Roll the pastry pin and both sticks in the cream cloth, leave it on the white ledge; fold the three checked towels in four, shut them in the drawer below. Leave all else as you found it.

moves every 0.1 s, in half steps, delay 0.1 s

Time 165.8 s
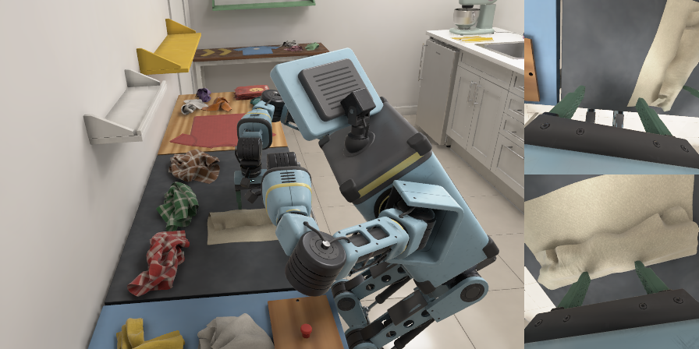C527 R486685555501600500400501502080e505621629 L507669500499599514493486599091e517629419

R480466502500526502506 L494506570488500498500
R480474502500528502500 L494506564488500500500e464478579
R480484502500530500500 L497506554492500500500e476478565
R478490501500530500500 L497506546494500500500e481490556
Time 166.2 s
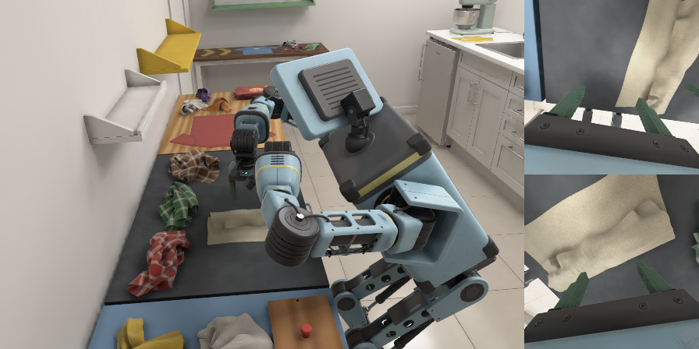C527 R482679556500600500402500522086e505619628 L506670515500600505493495600091e509624436

R476494499500532502500 L497506540494500500500e483498548
R474496499500532502500 L497506538496500500500e487496546
R474496501500532500500 L497504536496500500500
R476498501500532500500e498492490 L497506534496500500500
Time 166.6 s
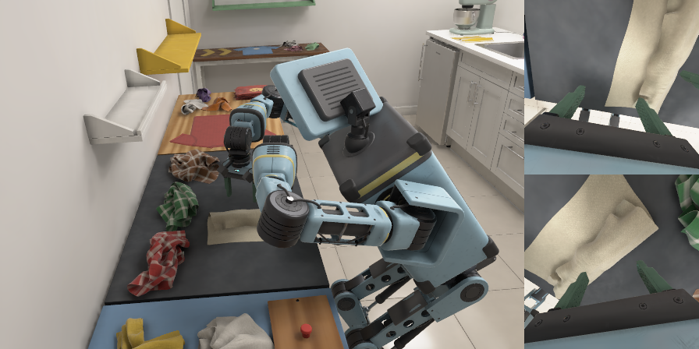C527 R476677556500600500411500545086e505618626 L506671524500600501493499600091e506623447

R474498499500532502503 L497506532496500500500
R474496499500532502500 L499506530496500500500
R476496501500532500500 L499506530494500500500
R478498501500532500500 L499506532494500500500
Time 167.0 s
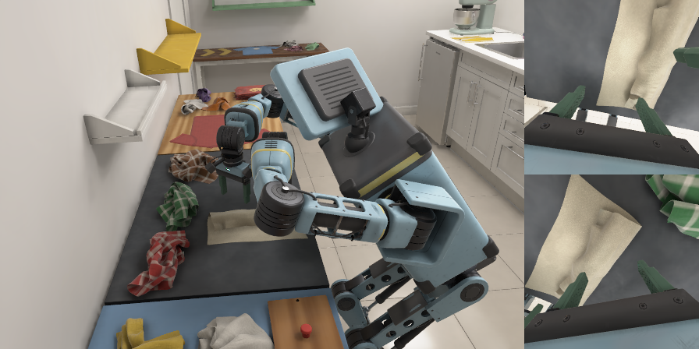C527 R470676556500600501425500566089e504617624 L505672531500600497493503600091e504623456

R482498500500534502500 L499506532496500500500
R484498500500534502500e500492492 L497508532496500500500
R486500500498532500500e500494494 L497508532494500500500
R492502498496530500500e500498498 L499510534494500500500
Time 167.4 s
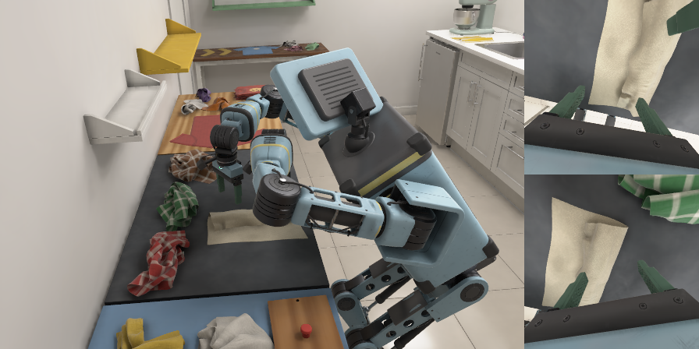C527 R466676556500600501444500583089e503616622 L505674538501600493493508599091e504623465

R494502496492528500500e500504504 L499510534494500500500
R498502496494518498500 L500508520e495522530
Le490542512
R500500498 Le490548506
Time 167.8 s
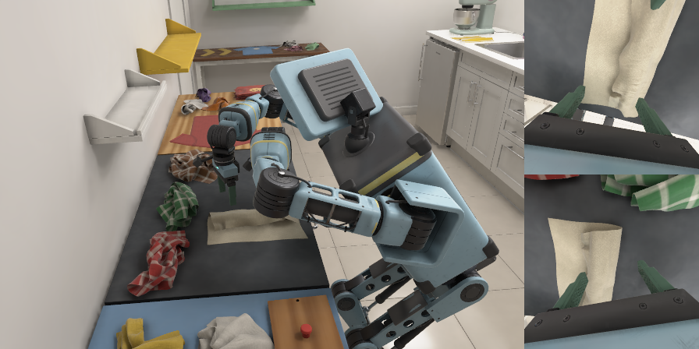C527 R465677555502600497459504591089e503617623 L505676543501599489493511599091e503628472

L500500500e492546504
R500502500498502500503 L500502506498498500500e492556514
R498508492494514500500 L498512520496498500500e499524534
R498514486488524498500 L497516536492500500500
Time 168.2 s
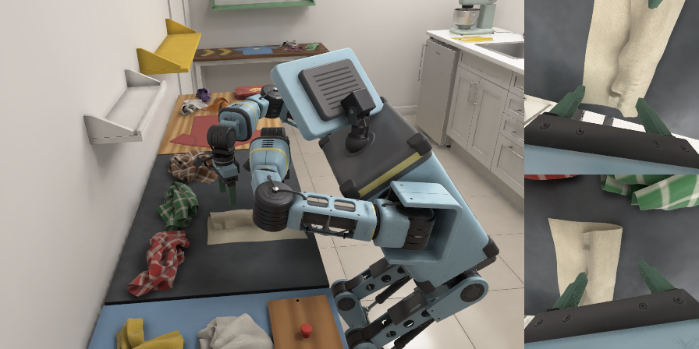C527 R465677555502600495461505592092e503617623 L505676544501599488492512599091e502635475

R498518484486528496500 L499518542492500500500
R498518484484530496500 L499518536492498500500
R498514484484528498500 L500512520
R498510488488526498500
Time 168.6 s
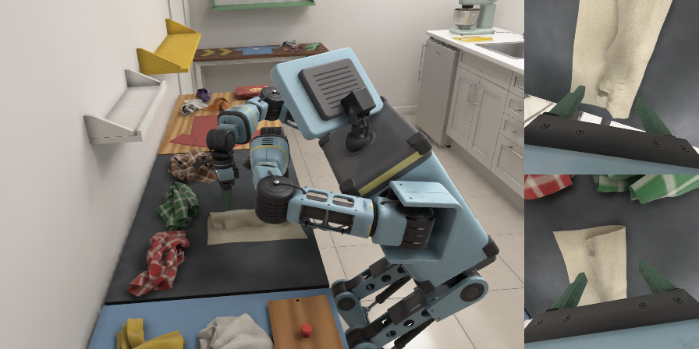C527 R465680551503599484482516597092e503620625 L505680552502598482491518598091e503635485

R500506494494516498500
hold
hold
hold
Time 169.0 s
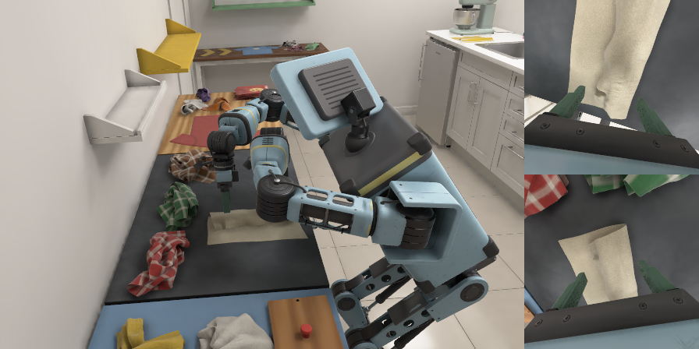C527 R465681550502598480492520598092e503621626 L505680553502598482491518598091e503635485

R500500496 L500500496 B500499500
R500500490 L500500490 B500496500
R500500484e498490488 L500500484 B500492500
R500500482 L500500482 B500490500
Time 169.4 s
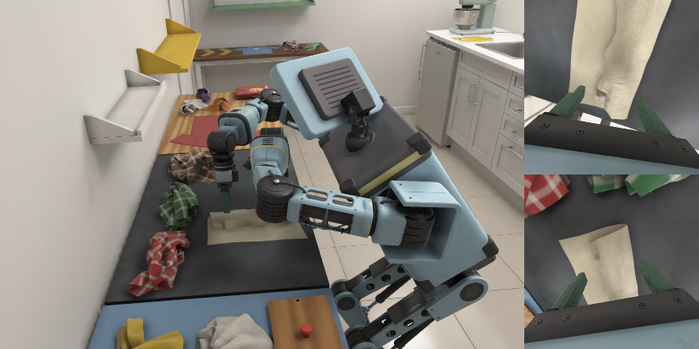C527 R465681550502598480492520598092e503620626 L504680552501598483491517598091e503636484

R500500480 L502500480 B500489500
R502500480 L502500480 B500490500
R502500484 L502500486 B500492500
L500500492
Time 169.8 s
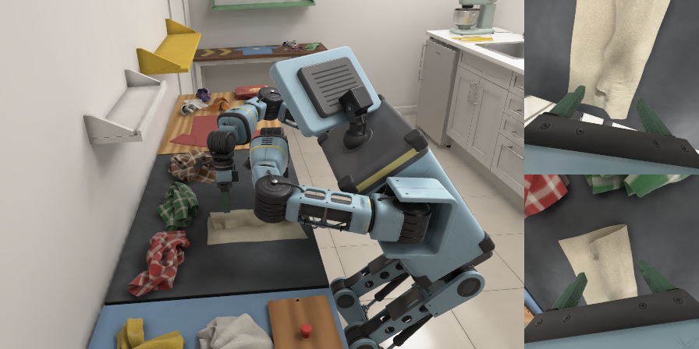C527 R465681550502598480492520598092e501620627 L505680553501598483491518598091e502636485

hold
hold
hold
hold
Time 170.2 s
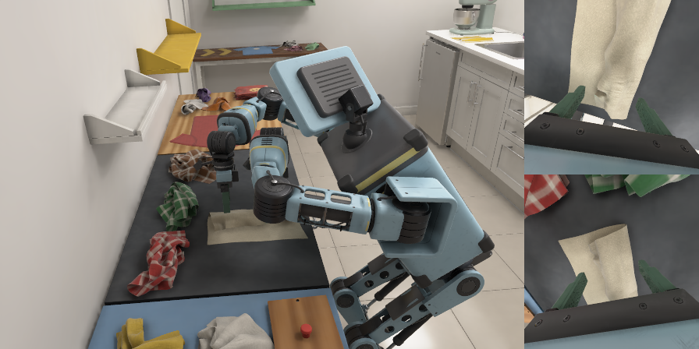C527 R465681550502598480492520598092e501620627 L505680552502598483491518598091e501636484

R500500500500500500497
R500502498500500500497 L500502502
R500506498 L500506504500500500497e502488502
R500508500 L500510504e502488504
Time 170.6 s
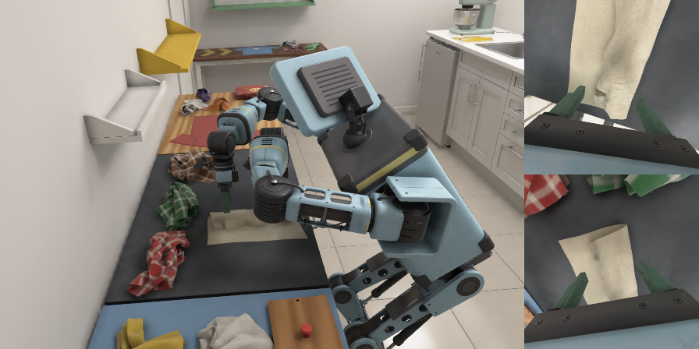C527 R465682550502598480492520598089e501620627 L505681553502598482491518598088e502635485

R500508498 L500510504e502490506
R500508498 L500510504498500500500e502494506
R500508498502500500497 L500510504e502494506
R500508498 L500510504e502494506
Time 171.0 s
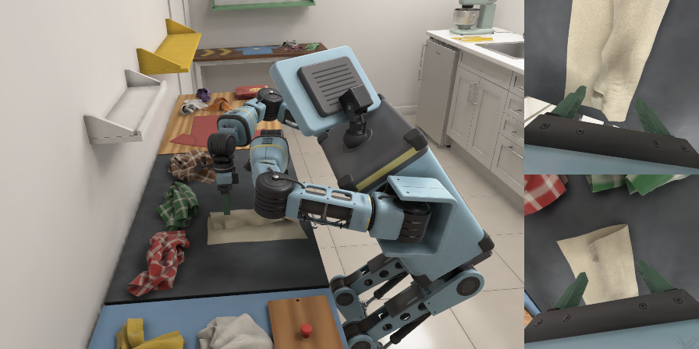C527 R465684549502598481492520598086e501621626 L505683554502598481491519598088e502633486

R500508498 L498510504500500500497e502494504
R500508498500500502500 L500512504e500500500
R500510500 L500512502e500502504
R500508500 L500510502
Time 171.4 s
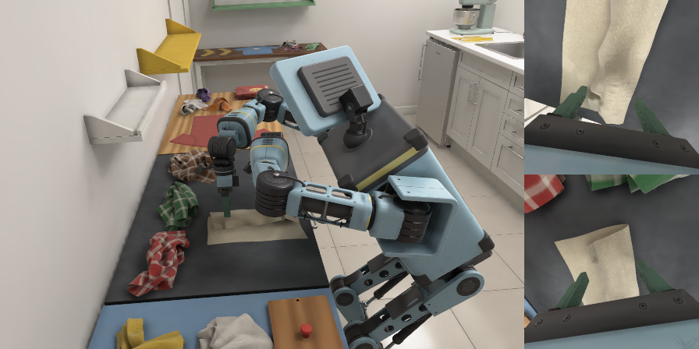C527 R465686549502598481492519598086e500621626 L504686554502598481491519598085e502633486

R500508498500500500497 L500510502
R500514500 L500514500
R498508500 L500510502
R500510500 L500510500
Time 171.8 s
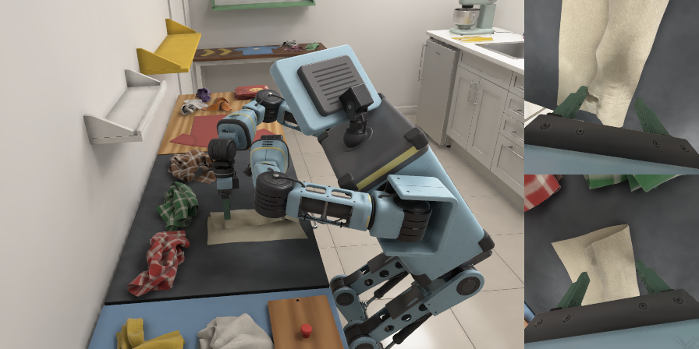C527 R465688549502598481492519598083e500622626 L504688555502598481491519598085e502634487

R500510500 L500510500500500500497
R500510500 L500512500
R500512500 L500512500
R500512500 L500512500
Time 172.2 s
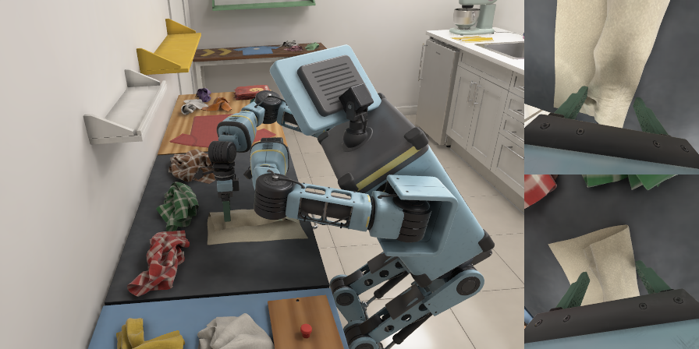C527 R465690549502598481492519598083e499623626 L504691555502598481491519598082e502635487

R500512500 L500510500
R500510500 L500510500
R500508500 L500508500
hold
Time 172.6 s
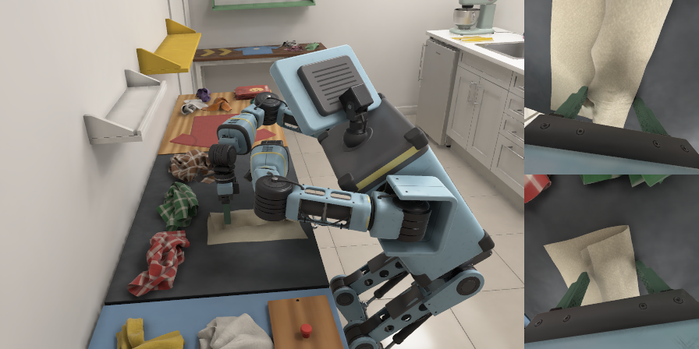C527 R465692549502598481492519598083e499624626 L504693555502598481491519598082e502637487

hold
hold
R500500502500498500497 L500500500500500500497
L500500502
R500500502500500500497 L500500502498500500497
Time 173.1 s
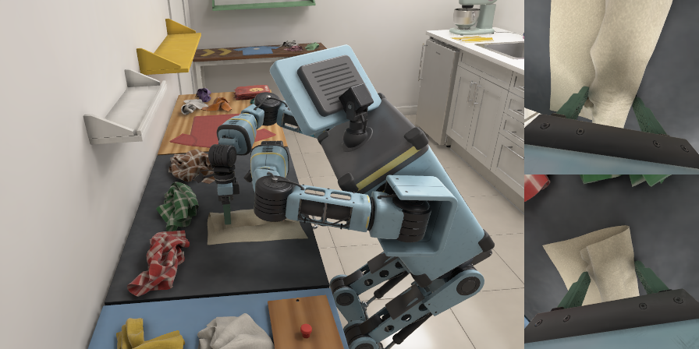C527 R465693549502598481491519598080e499624626 L504693555502598481491519598079e502637487

L502500502
R500500502500500500497 L500500502500500500497
L500500500
R500500500500500500497 L500500500500500500497
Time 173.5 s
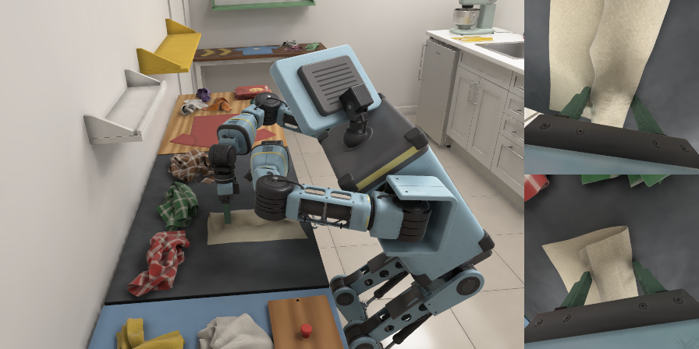C527 R465693549502598481491519598074e499624626 L504693555502598481491519598073e502637488

hold
R500500500500500500497 L500500500500500500497
hold
R500500500500500500497 L500500500500500500497
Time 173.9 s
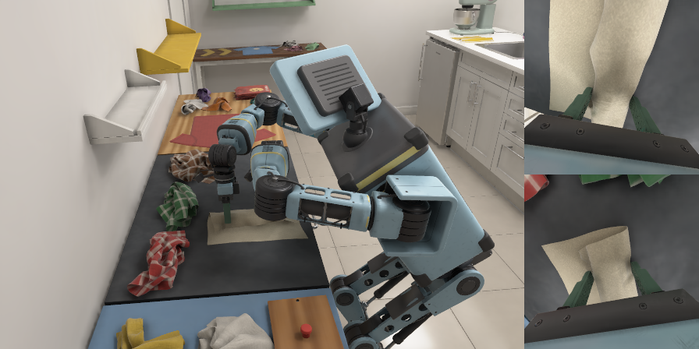C527 R465693549502598481491519598068e499624626 L504693555502598481491519598067e502637488

hold
R500500500500500500497 L500500502500500500497
hold
L500500500
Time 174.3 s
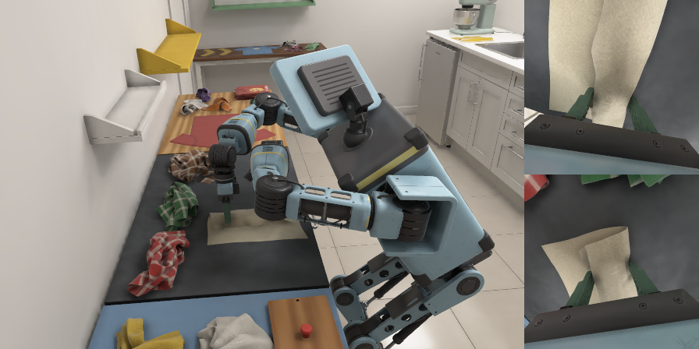C527 R465693549502598481491519598062e499624626 L504693555502598481491519598061e502637488

hold
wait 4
R500502500500500500497 L500500500500500500497
hold
R500500502500500500497 L500500500500500500497
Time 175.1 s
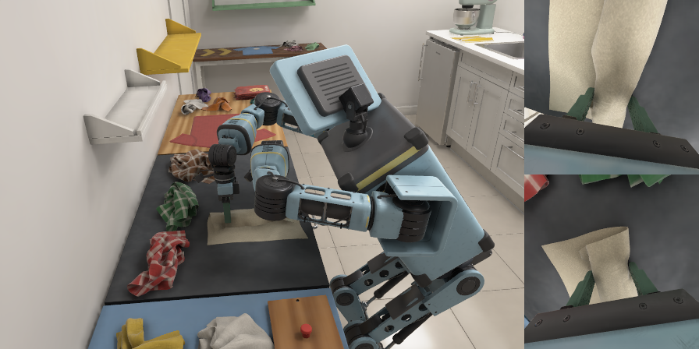C527 R465693549502598481491519598059e499624626 L504693555502598481491519598059e502637488

hold
R500502500500500500497 L500500500500500500497
hold
R500502500500500500497 L500502500500500500497
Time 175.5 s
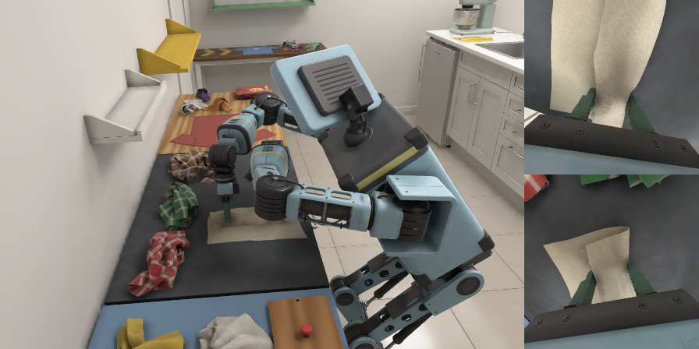C527 R465693549502598481491519598054e499624626 L505693555502598481491519598054e502637488

hold
R500500500500500500497 L500502500500502498497
L500500500
R500500500500500500497 L500500500500500500497
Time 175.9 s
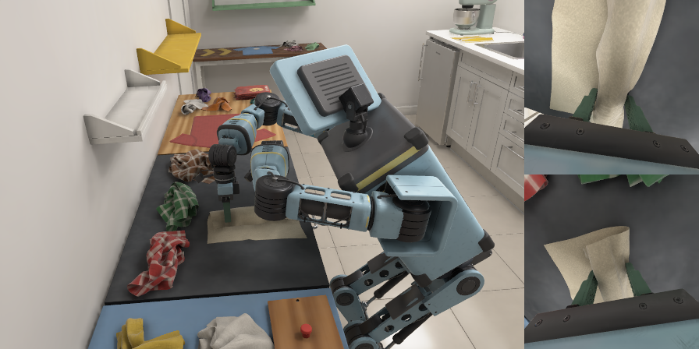C527 R465693550502598481491519598049e499625626 L505693555502598481492519598049e502637488

hold
R500500500500500500497 L500500500500500500497
hold
R500500500500500500497 L500500500500500500497
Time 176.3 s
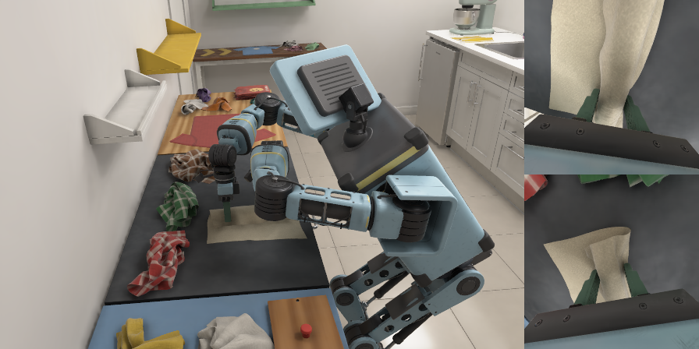C527 R465693550502598481491519598043e499625626 L505693555502598481492519598043e502637488

hold
R500500500500500500497 L500500500500500500497
hold
R500500498500500500497 L498500500500500500497
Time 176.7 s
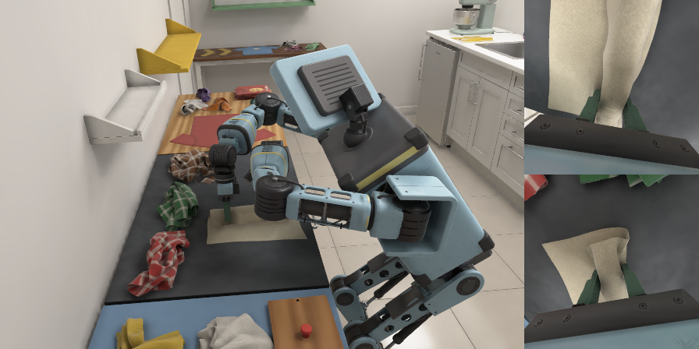C527 R465693550502598481491519598037e499625626 L505693555502598481492519598038e502637488

hold
R500502500500500500497 L500500500500500500497
hold
hold
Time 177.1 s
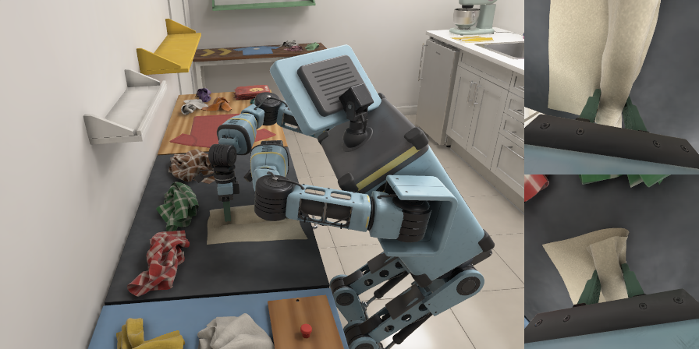C527 R465693549502598481491519598036e499624626 L505693555502598481491519598037e502637488

hold
R500500500500500500516
hold
hold
hold
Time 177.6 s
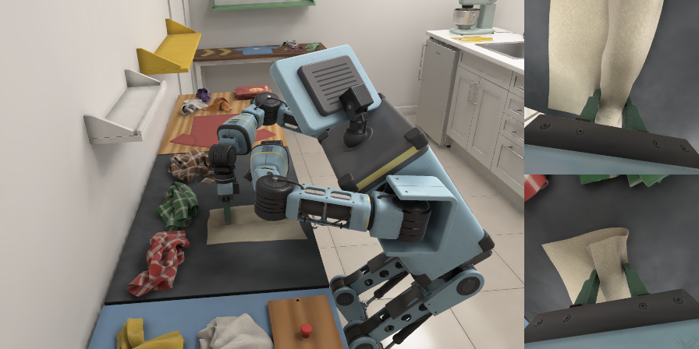C527 R465693550502598481491519598052e499624626 L505693555502598481491519598037e502637488

hold
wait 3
R500498500496500500500
R500494500488500500500
R500490500484500500500
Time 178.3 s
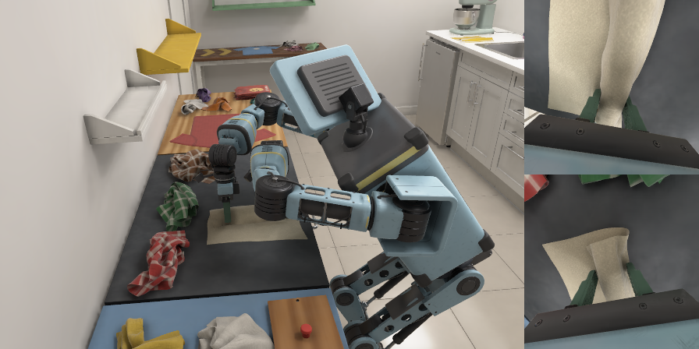C527 R465692549502598479491521597052e500625628 L504693555502598481491519598037e502637488

R500492502482500498500
R500494500478500497500
R500496500476500497500
R500498502478500497500
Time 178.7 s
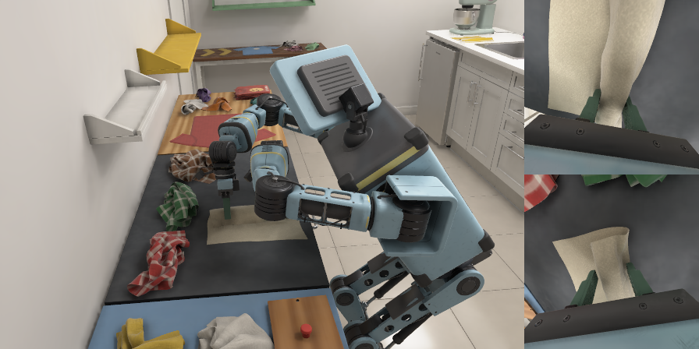C527 R465690550503593464492536593052e502630636 L504693555502598481491519598037e502637488

R500498500478500497500
R502498500476500497500
R502498498476500497500
R500498498480500498500e509520520
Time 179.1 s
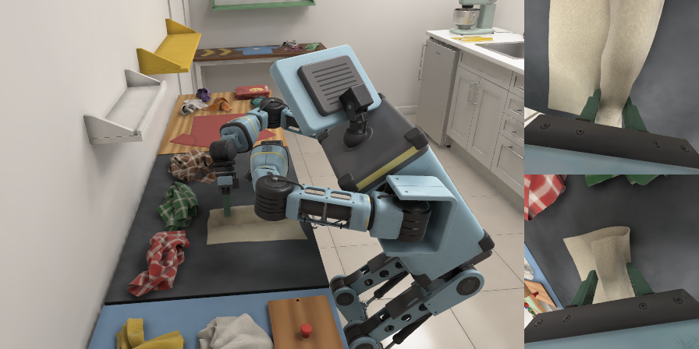C527 R465690550504586449493552585052e505636642 L504693555502598481491519598037e502637488

hold
hold
L500500500500500500497
hold
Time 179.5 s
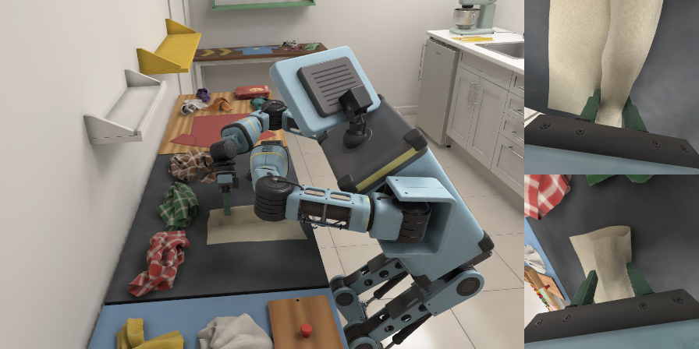C527 R465689550505582443493557582052e506637643 L504693555502598481491519598037e502637488

hold
hold
R500502500500500500497
hold
R500500500500500500497
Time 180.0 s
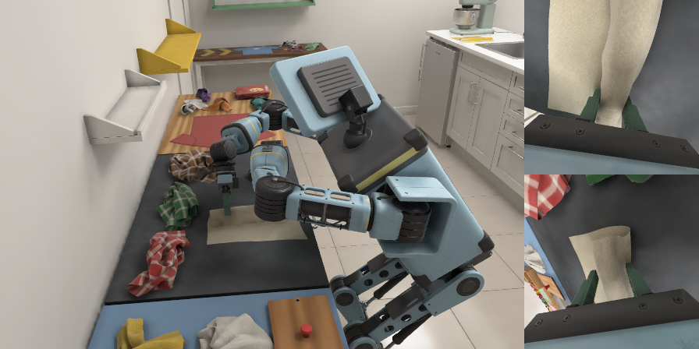C527 R465689550505582443493557582049e506637643 L504693555502598481491519598037e502637488

hold
R500498500500500500497
R500500500
R500500500498500500497
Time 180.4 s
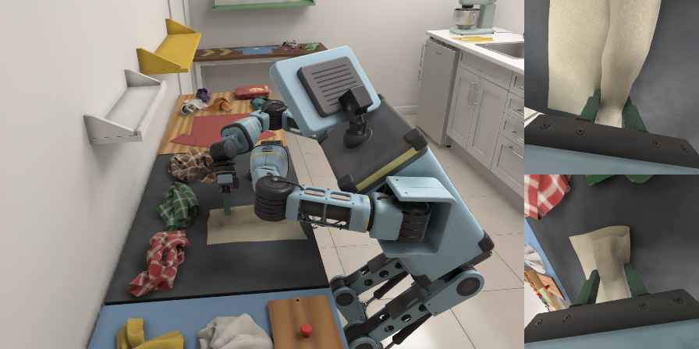C527 R465689550505582443493557582044e505637643 L505693555502598481491519598037e502637488

hold
R500500500500500500497
hold
R500502500500500500497
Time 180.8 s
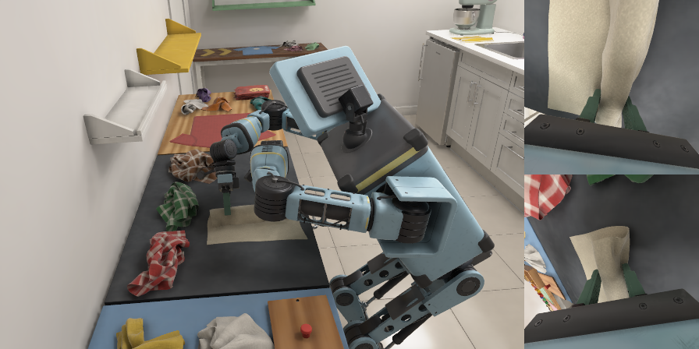C527 R465689550505582443493558581038e506637644 L505693555502598481491519598037e502637488

hold
R500504500500500500497
hold
R500502500502498500497
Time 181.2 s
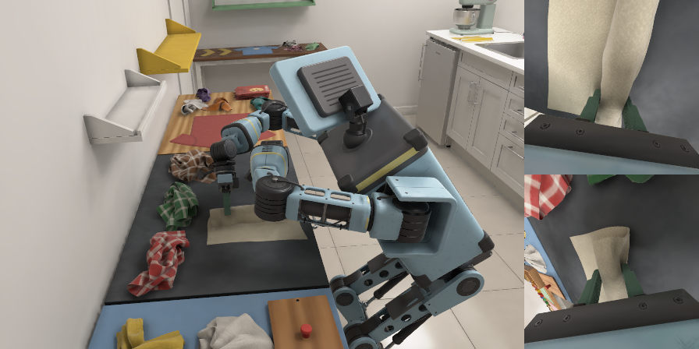C527 R465689550505582442493558581036e506637644 L505693555502598481492519598037e502637488

hold
R500502500500500500500
hold
hold
hold
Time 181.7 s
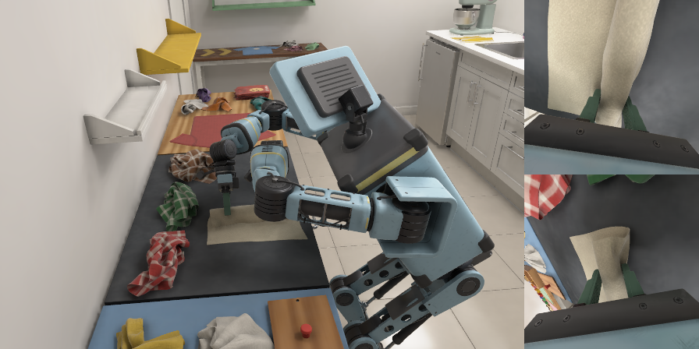C527 R465689550505582443493558581036e506637643 L505693555502598481492519598037e502637488

hold
hold
hold
hold
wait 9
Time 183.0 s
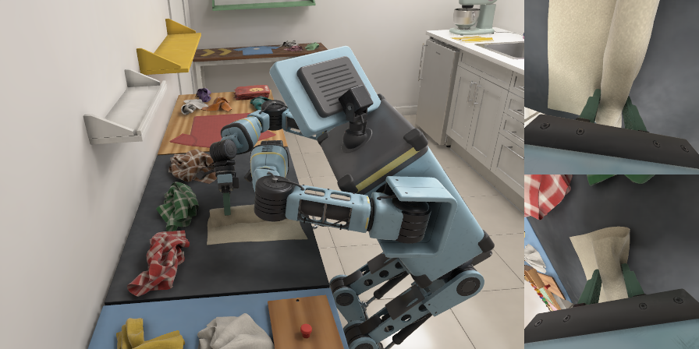C527 R465689550505582443493558581036e506637643 L505693555502598481492519598037e502637488

hold
hold
hold
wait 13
R500502500506500500500 L498500498504500502500
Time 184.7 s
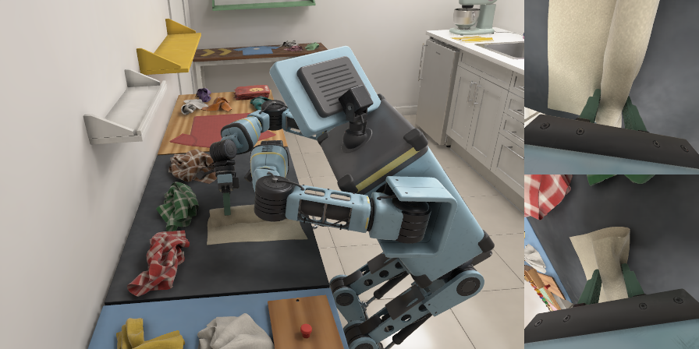C527 R465689550505582443493557582036e506637643 L505693555502598481492519598037e502637488

R500502498514500502500 L498500498514500502500
R502500496518500502500 L500500498520500502500
R502500494520500502500 L500498496520498502500
R500498494520500502500 L500498496520498502500
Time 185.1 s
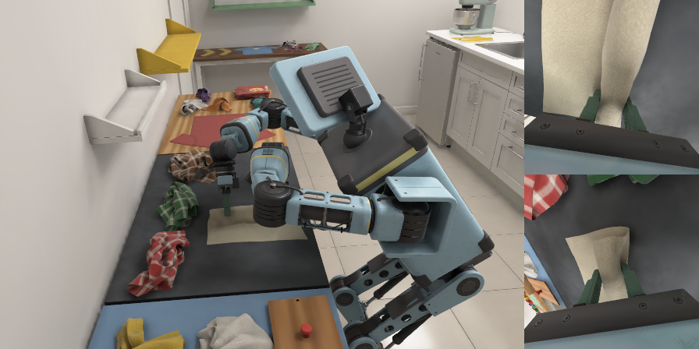C527 R465689549503588453492547588036e503633639 L505693555501600493491507599037e501639481

R500498494520500502500e487470464 L500498496520500500500
R500496492520500502500 L500498496520500500500e497510456
R500496494522500501500 L500498498522500503500
R500496496522500503500 L500498498522500503500
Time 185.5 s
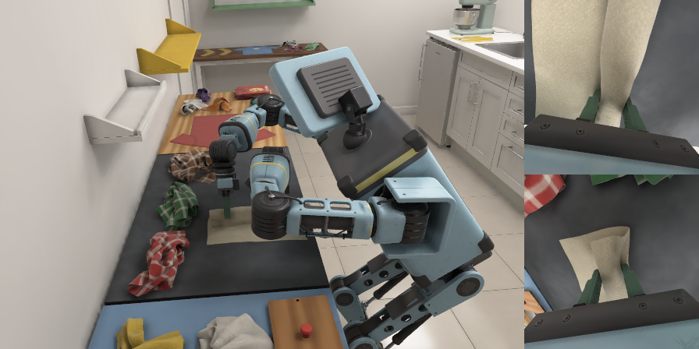C527 R465689547503595468492532594036e501627631 L505693554499600509492491599037e500641471

R500500496522500503500 L500498498522500503500
R500498494522500503497 L500498498520500502500
R500498494522500503500 L500498496520500502500
R500500494520500502500 L500498496520500500500
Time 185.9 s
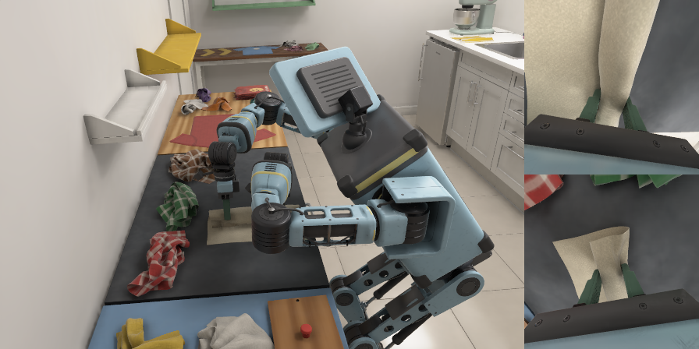C527 R465689546501599484491516598036e499622623 L504692553498597525492475596037e500645462

R500500494518500500500 L500500496518500500500
R500498492518500500500 L500500496518500502500
R500498494518500502500e497480460 L500500496518500502500
R500498496520500502500 L502498496520500502500
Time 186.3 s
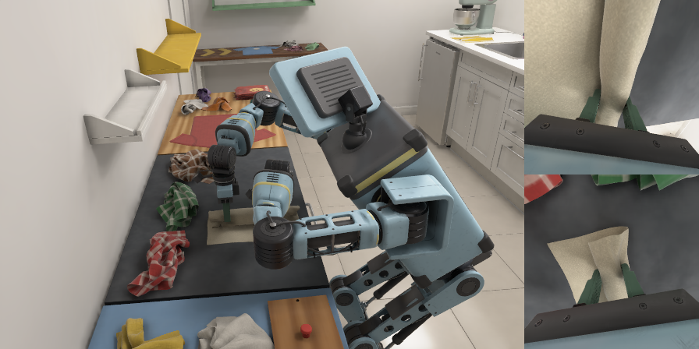C527 R465689545500600498491502600036e497619614 L504692553497592539492461592037e502650454

R500498498516502502500 L502498498516500500500
R500500498506502500497 L500500500
R500500500500500500500
hold
